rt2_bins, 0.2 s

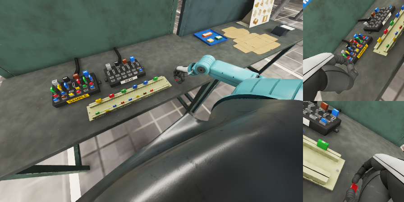R 391 -462 34, 7 19 -98, 95 -32 0, 7, tips 18 31 107, 18 61 108, 6 45 63. L 365 302 238, 0 0 -100, -91 42 0, 0, tips 33 -78 95, 29 -110 121, 6 -40 64. Base. Camera 111 -42 527, 43 -33 -84, -61 -80 0

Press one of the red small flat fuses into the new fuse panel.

0 131 131 130 143 122 103 255 128 128 128 128 128 128 128 128 128 128 128 128 128 128 128 255 128 128 128 128 128 128 128 128 128 128 128 128
